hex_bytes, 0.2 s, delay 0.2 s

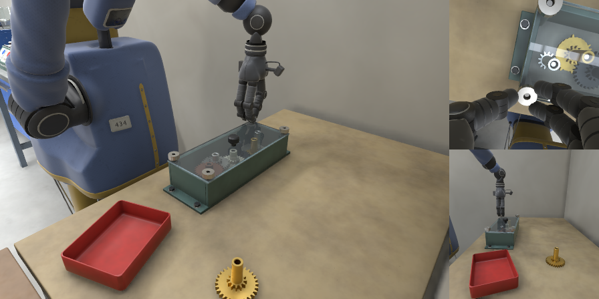R 85 358 880, -1 100 -1, -54 -1 -84, 16, tips 0 -19 176, 15 22 177, -15 17 177. Base. Camera 1283, 0 48 88, 100 0 0

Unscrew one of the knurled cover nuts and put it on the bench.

7F38088007FB7FD2FEFEB800800800800800800800800800800800800
